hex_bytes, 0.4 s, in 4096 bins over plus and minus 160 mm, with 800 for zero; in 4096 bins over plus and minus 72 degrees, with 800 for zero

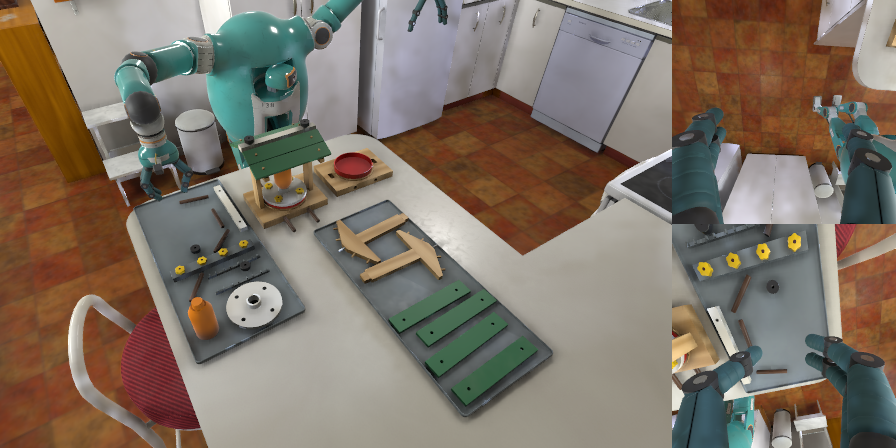R -431 701 863, 0 100 -1, -94 -1 -35, 47, tips 0 -33 145, 12 31 146, -12 32 146. L 323 534 1593, 0 100 -1, -85 0 -53, 126, tips 0 75 145, 12 -74 147, -12 -74 147. Base. Camera 874, 0 69 72, 100 0 0

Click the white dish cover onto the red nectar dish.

800800800800800800A078008008008008008008008008008008008008008008000008008008008008008008008008009E062D876
